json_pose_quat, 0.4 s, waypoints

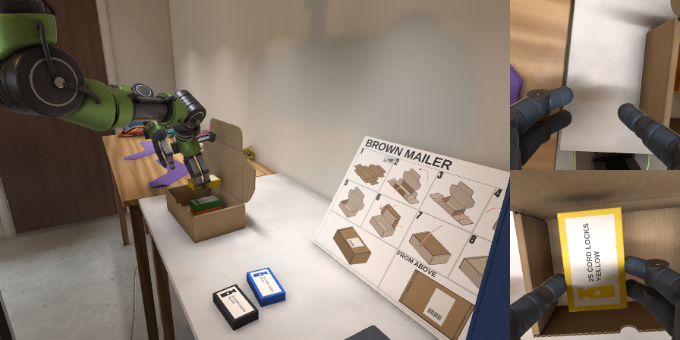R 453 -1 893, 21 0 -98, -8 -100 -2, 47, tips 0 -32 145, 12 32 147, -12 32 147. L 438 182 900, 23 -13 -97, -11 -99 11, 40, tips 0 29 145, 12 -28 147, -12 -28 147. Base. Camera 70 -806 1222, 56 76 -32, 81 -59 -1
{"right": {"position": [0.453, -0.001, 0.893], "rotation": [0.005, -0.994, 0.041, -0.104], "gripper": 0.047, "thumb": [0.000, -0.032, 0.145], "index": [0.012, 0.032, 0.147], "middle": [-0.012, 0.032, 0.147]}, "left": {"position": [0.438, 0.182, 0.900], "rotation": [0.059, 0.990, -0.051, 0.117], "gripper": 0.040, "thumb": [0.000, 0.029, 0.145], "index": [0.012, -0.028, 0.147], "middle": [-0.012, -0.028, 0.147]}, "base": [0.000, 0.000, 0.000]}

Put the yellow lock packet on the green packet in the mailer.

{"right": {"position": [0.454, -0.001, 0.847], "gripper": 0.032, "thumb": [0.000, -0.019, 0.142], "index": [0.012, 0.022, 0.145], "middle": [-0.012, 0.021, 0.145]}, "left": {"position": [0.438, 0.182, 0.901], "rotation": [0.058, 0.990, -0.051, 0.117]}}
